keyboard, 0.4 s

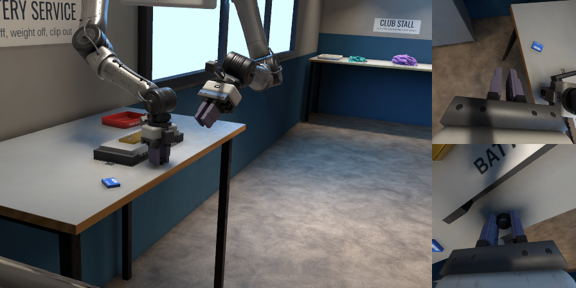R -146 425 1306, 0 100 0, 71 0 71, 25. L -16 263 1147, -48 71 -52, -73 0 68, 12. Base. Camera 442, 1 27 96, 100 -5 0

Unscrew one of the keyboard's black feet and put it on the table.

R> f3 e1 z21
